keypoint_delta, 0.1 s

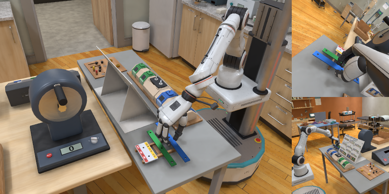R 125 782 772, 1 100 0, -89 1 -45, 19, tips 22 46 176, 34 87 178, 9 87 178, -14 60 80, -31 60 73. Base. Camera 825, 1 59 81, 100 -2 0

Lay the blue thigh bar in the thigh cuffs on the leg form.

R500488500486501494512501507t501514496i499494498m500493497r500501499l500500500 B500500500
